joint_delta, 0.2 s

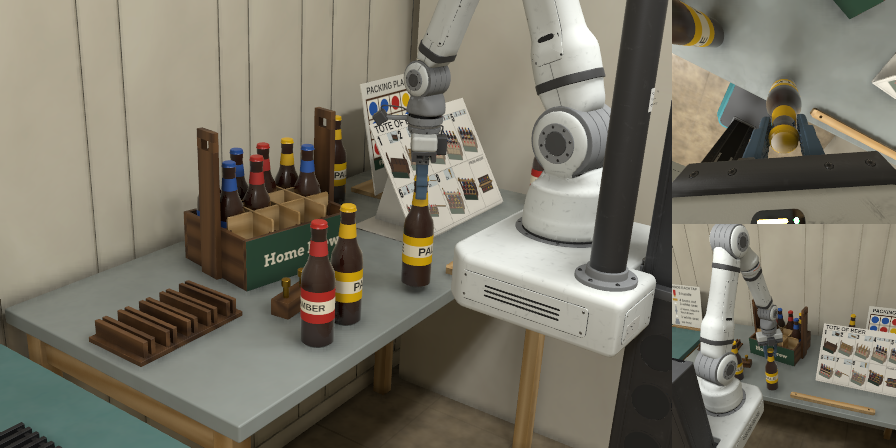R joints 8 17 140 0 23 -44, 390 -48 214, -1 0 -100, 59 -81 0, 31. Torso joints 602. Base. Camera -482 1273 733, 59 -72 -35, -77 -64 2

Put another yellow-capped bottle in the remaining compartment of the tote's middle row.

R488443473501585536469 B500500500
